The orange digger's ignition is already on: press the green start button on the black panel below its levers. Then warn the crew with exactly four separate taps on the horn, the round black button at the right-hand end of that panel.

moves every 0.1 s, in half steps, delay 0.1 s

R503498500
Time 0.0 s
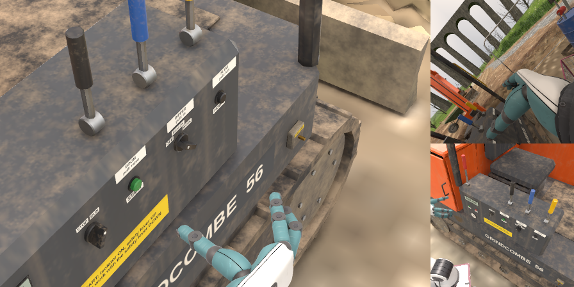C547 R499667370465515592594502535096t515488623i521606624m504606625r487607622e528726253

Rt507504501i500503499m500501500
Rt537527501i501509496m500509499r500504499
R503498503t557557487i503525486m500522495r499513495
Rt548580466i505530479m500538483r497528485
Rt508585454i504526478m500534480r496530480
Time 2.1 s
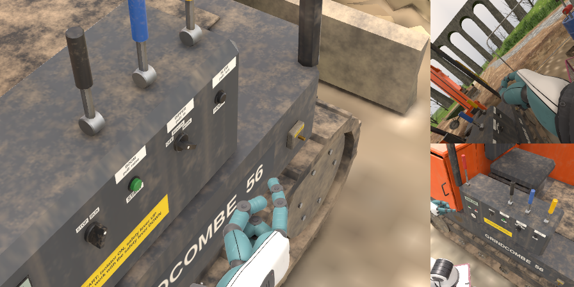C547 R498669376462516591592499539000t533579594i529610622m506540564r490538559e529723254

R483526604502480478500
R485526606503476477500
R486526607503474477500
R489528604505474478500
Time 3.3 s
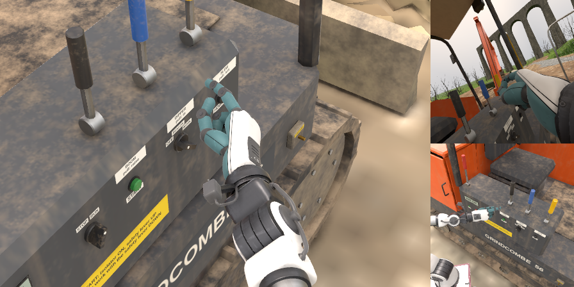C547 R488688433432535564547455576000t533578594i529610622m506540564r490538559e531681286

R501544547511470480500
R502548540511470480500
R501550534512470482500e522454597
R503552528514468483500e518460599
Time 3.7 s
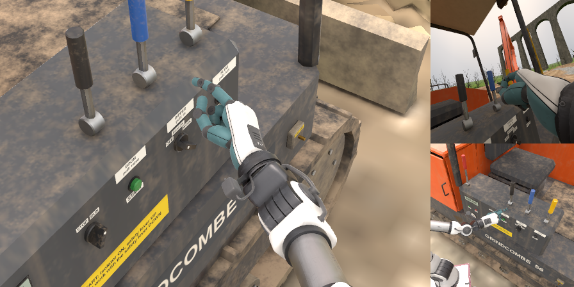C547 R487699443425542552523443579000t533578594i529610622m506540564r490538559e536668305

R504560527514468483500
R502564520514468483500
R500566516514470483500
R503572512514468483500
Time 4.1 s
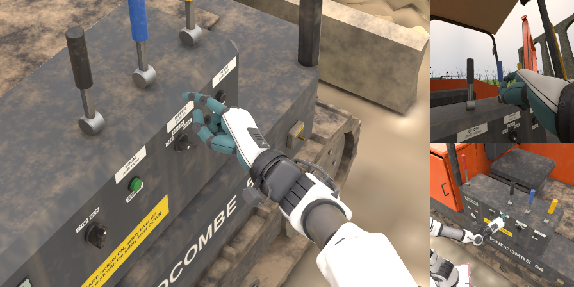C547 R487711448421547539497434575000t533578594i529610622m506540564r490538559e541661327

R504578508515468484500
R505582504516468487500
R502588501516468487500
R501590498514468486500
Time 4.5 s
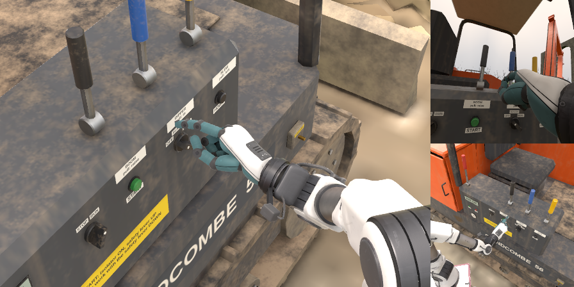C547 R487726449419552528476429566000t533578594i529610622m506540564r490538559e549658352

R503596497514468486500e546524634
R502584494513472490500
R504568495511478493500
R502546494507484495500
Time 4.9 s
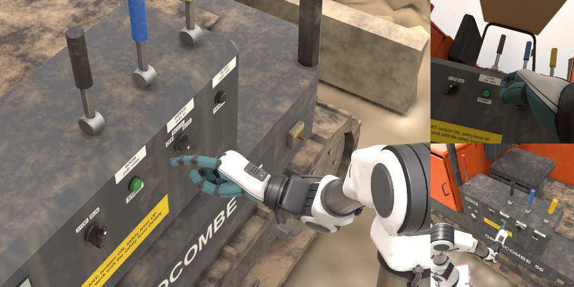C547 R487748449420558514454425548000t533578594i529610622m506540564r490538559e557662379

R503528497504490495500
R503516497
R503506497501498498500
R501502498
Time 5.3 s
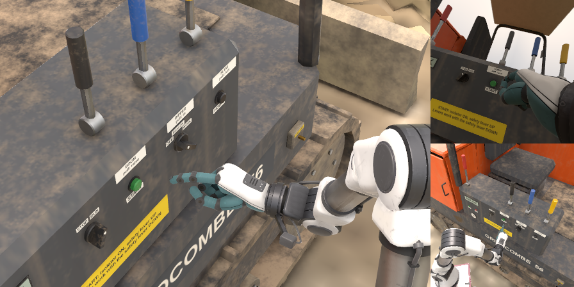C547 R487756448421560510448425541000t533578594i529610622m506540564r490538559e560666388

hold
hold
R504496498
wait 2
R505494497
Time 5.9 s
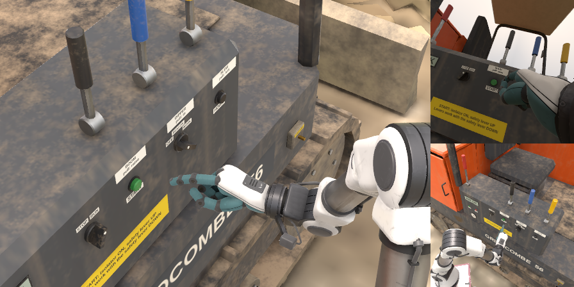C547 R487757448421560510448425541000t533578594i529610622m506540564r490538559e560666389

hold
R505494497
hold
hold
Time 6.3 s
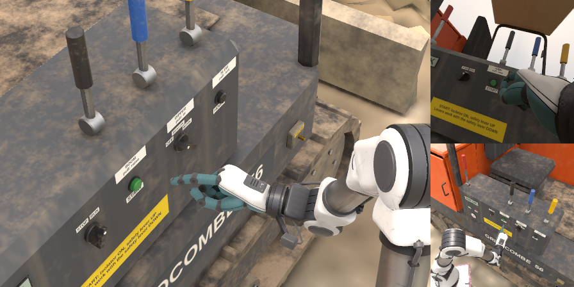C547 R487756448421560510448425541000t533578594i529610622m506540564r490538559e560666388

R486500492
R471504485
R455508482
R449508487
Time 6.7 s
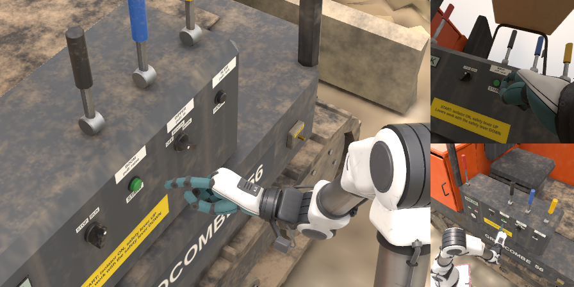C547 R483757446421560510448425541000t533578594i529610622m506540564r490538559e559666389

R449504500
R453500514
R462498518
R473496517
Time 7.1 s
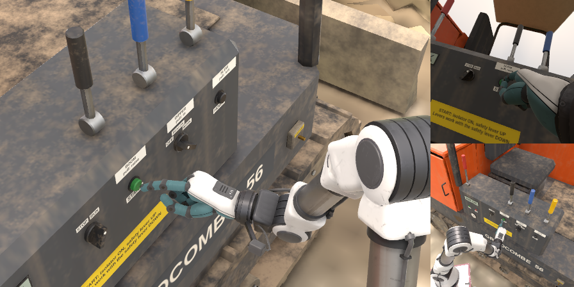C547 R472759447421560510448425541000t533578594i529610622m506540564r490538559e555667393

R487496510
Ri498505499
Ri498506498
hold
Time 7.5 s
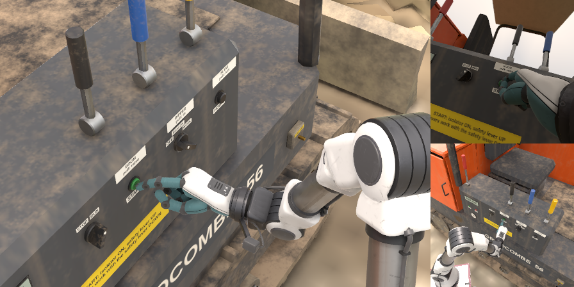C547 R471758449419558510450423540000t533578594i531604623m506540564r490538559e555669396

Ri497507498
Ri497508497
Ri496510497
hold
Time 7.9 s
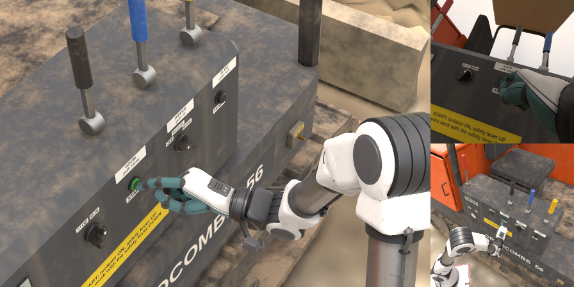C547 R471758449419558510450423540000t533578594i531604623m506540564r490538559e555669396

Ri496512496
Ri495512496
Ri495513495
Ri494514495
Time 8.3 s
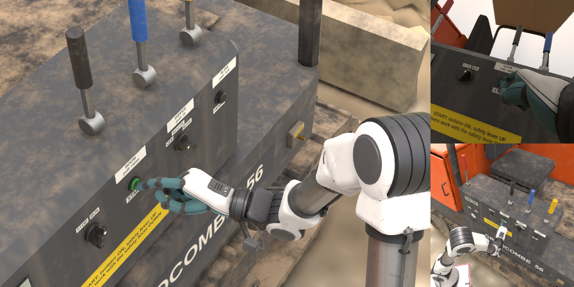C547 R471758448419558510450423540000t533578594i530605623m506540564r490538559e555669396

Ri494514494
Ri494515494
Ri494516494
Ri494517493
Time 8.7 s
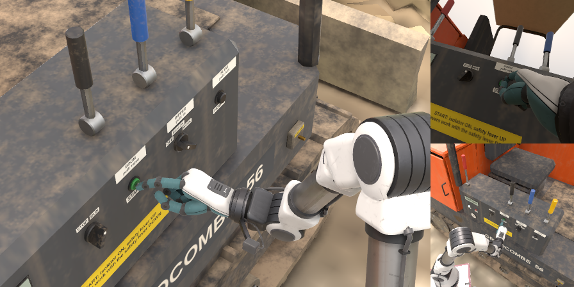C547 R471758448419558510450423539000t533578594i529605622m506540564r490538559e555669396

R495498503
R512498494
R538498487i494518492e514488473
R570496489498504496500e525486469
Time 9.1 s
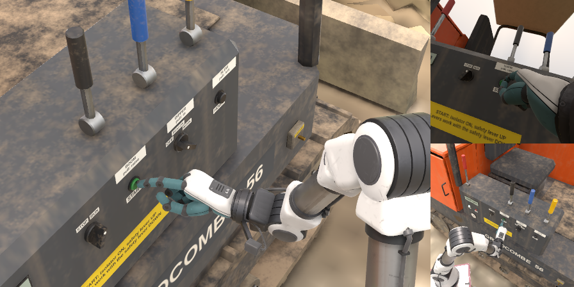C547 R472759448420559510449424540000t533578594i525617618m506540564r490538559e555669395

R593494503498506499500i501499501
R598496528498506499500i505491505
R591498553498508499500i505490505
R582498571500510500500
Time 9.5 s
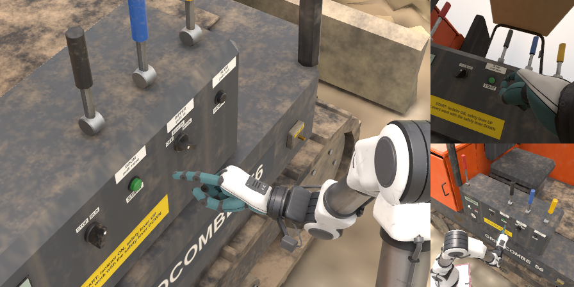C547 R490758451421560513450425542000t533578594i527617619m506540564r490538559e561667391

R574496577500510500500i501495502
R567498582500510500500
R566498587500510500500e535524536
R560498589499510502500
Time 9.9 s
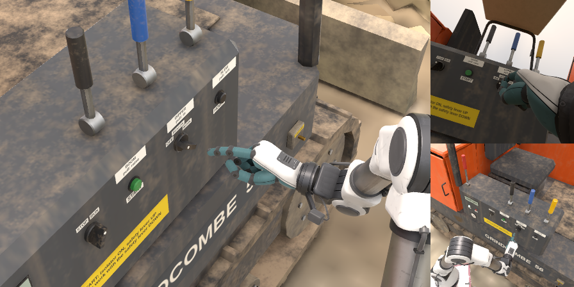C547 R505759468422560518453425546000t533578594i528611621m506540564r490538559e567670396

R558498590502510501500
R550498591502510501500
R547498589500510500500
R535496574500508500500
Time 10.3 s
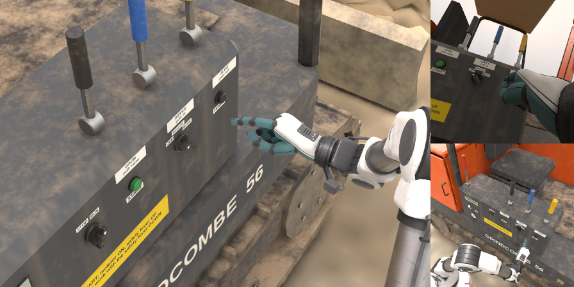C547 R516759488423559523457424549000t533578594i528610622m506540564r490538559e573676404

R525496556
R514496537
R508498522502502501500
R505496509
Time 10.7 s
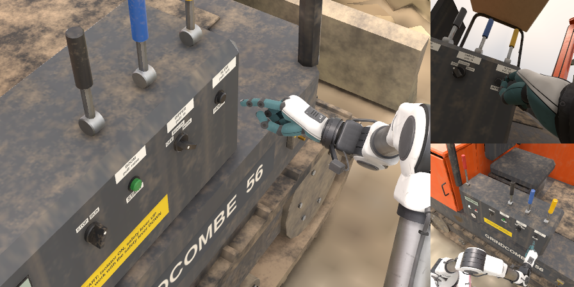C547 R521759500424559525458425550000t533578594i528610622m506540564r490538559e575681410

R505496504
hold
R503498500
hold
hold
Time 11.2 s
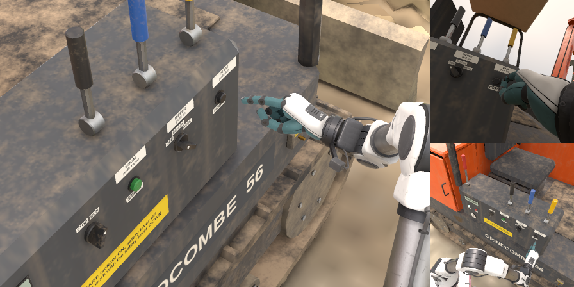C547 R521759501424559526459424550000t533578594i528610622m506540564r490538559e575681411

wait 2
R474496497e497500500
R450496498
R443496508
R458496517
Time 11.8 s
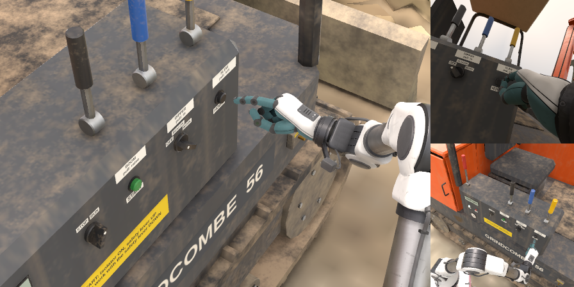C547 R516759501424559526459424550000t533578594i528610622m506540564r490538559e574681412

R473496517
Ri500501499
R505500494i499503499
R521502481
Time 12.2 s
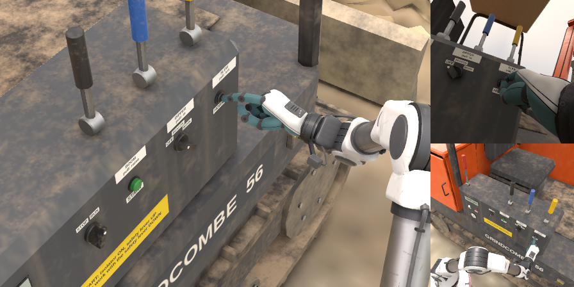C547 R511758503423557527460423549000t533578594i530605623m506540564r490538559e573683414

R523500480i499504498
Ri500502499
R491496505i500501500
R475496518i500499500
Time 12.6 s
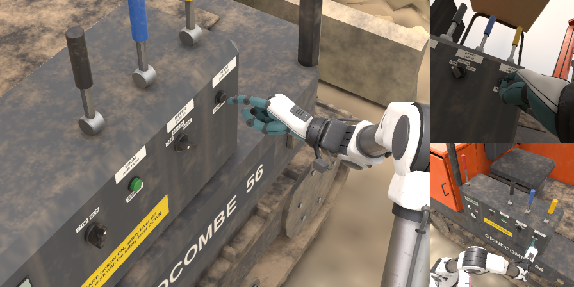C547 R514759501423559526459424550000t533578594i528611621m506540564r490538559e573681412

R475498518
hold
R505502494i498501500
R521502481i498501500
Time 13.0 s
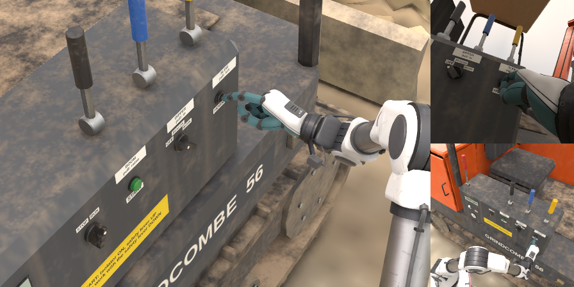C547 R511758503423558527460423549000t533578594i530607622m506540564r490538559e572683414

R523498480i498501500
Ri500502500
R492496507
R475498518
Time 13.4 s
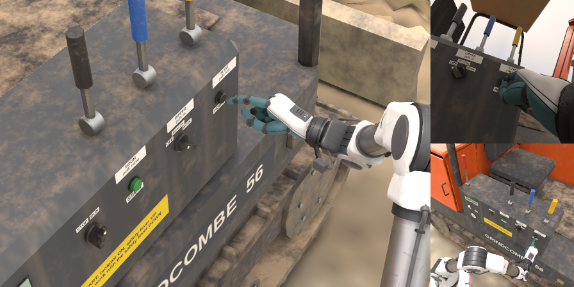C547 R514759501423559526459424550000t533578594i528610621m506540564r490538559e573681412

R476498517
hold
R502500494
R519502482
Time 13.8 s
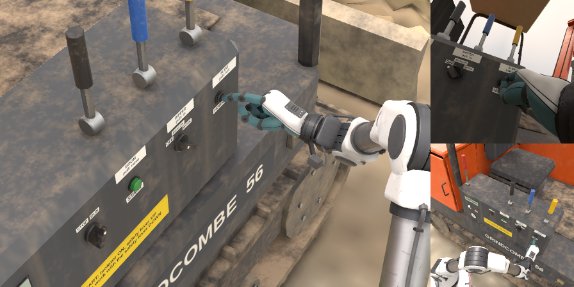C547 R511758503423557527460423550000t533578594i530607623m506540564r490538559e572682414

R523498480i499503499
R514496488
R491496505i500500499
R475498518i500499500
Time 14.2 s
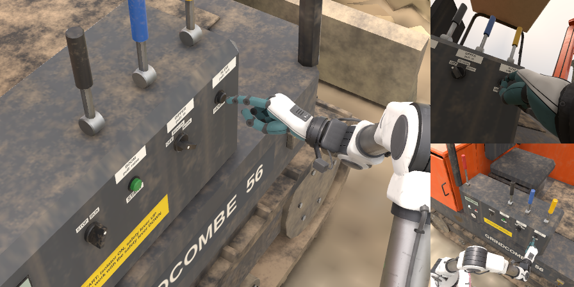C547 R514759501423559526459424550000t533578594i528611621m506540564r490538559e573681412

R475498518
hold
R503500493i499502500e507498495
R522502479i498503499
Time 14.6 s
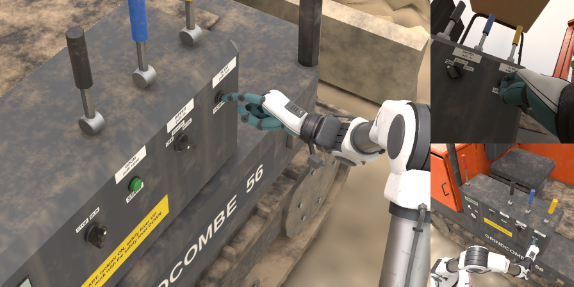C547 R511758503423557527460423549000t533578594i530606622m506540564r490538559e572682414

R529498477i499503499
R525496482
R514496488i500501500
hold
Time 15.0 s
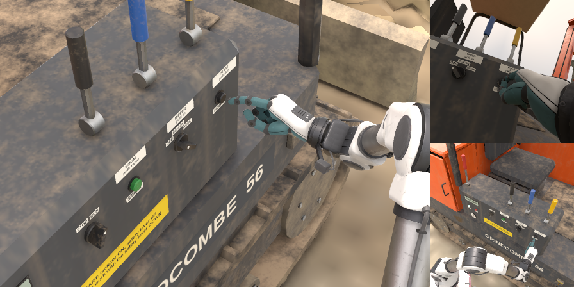C547 R515759500423559526459424550000t533578594i528610621m506540564r490538559e574681411

Ri500499500
hold
R505496497
R523494485
R542492470
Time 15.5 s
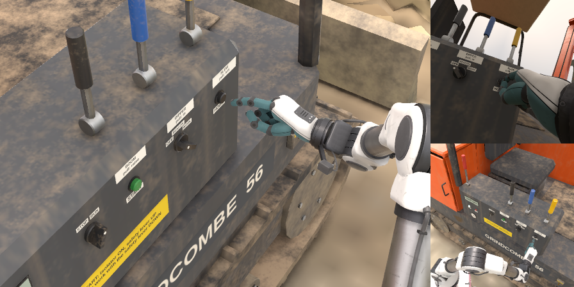C547 R516759499424559526459424550000t533578594i528610621m506540564r490538559e574681411

R562484455
R573474448500500500500
R575462448
R565456454
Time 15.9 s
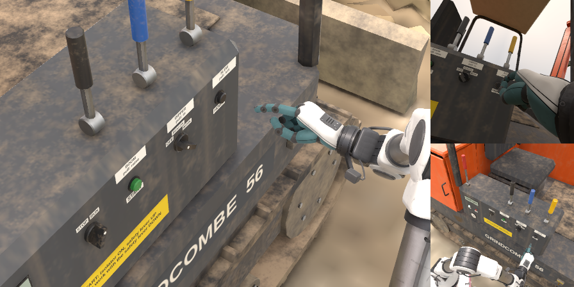C547 R527756491424559526459424550000t533578594i528610621m506540564r490538559e576677404

R550456463
R533466475
R517480488
hold
